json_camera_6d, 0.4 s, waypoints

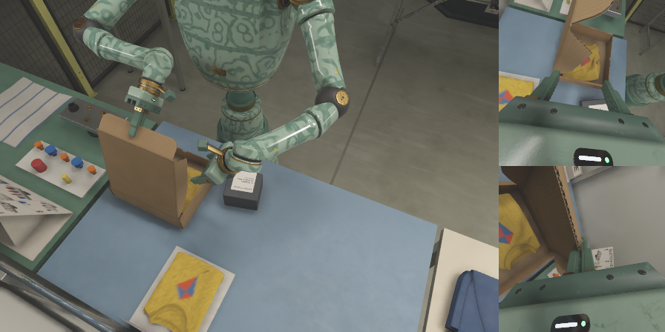R -332 -97 956, -36 93 6, -27 -4 -96, 2. L -131 7 949, -61 15 78, 44 -75 49, 80. Base. Camera 1060, -3 -56 -83
{"right": {"position": [-0.332, -0.097, 0.956], "rotation": [0.895, 0.359, -0.265, -0.268, -0.043, -0.963], "gripper": 0.002}, "left": {"position": [-0.131, 0.007, 0.949], "rotation": [-0.657, -0.642, -0.394, 0.442, -0.752, 0.488], "gripper": 0.080}, "base": [0.000, 0.000, 0.000]}

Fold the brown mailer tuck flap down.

{"right": {"position": [-0.335, -0.096, 0.965], "rotation": [0.893, 0.366, -0.263, -0.149, -0.312, -0.938], "gripper": 0.000}, "left": {"position": [-0.132, 0.007, 0.949], "rotation": [-0.658, -0.642, -0.394, 0.442, -0.752, 0.489], "gripper": 0.080}, "base": [0.000, 0.000, 0.000]}
